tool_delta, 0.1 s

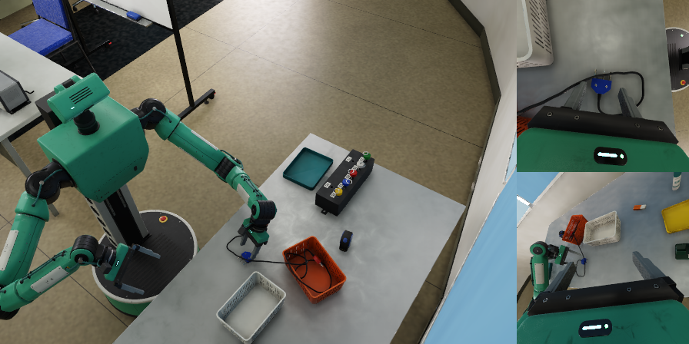R -414 1249 652, 80 60 -9, -41 44 -80, 110. L -113 1482 868, -33 91 -24, -57 0 82, 62. Camera 1535, -4 76 65, 100 5 0

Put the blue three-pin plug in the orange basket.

R500500500500500500500 L499500522500500500500
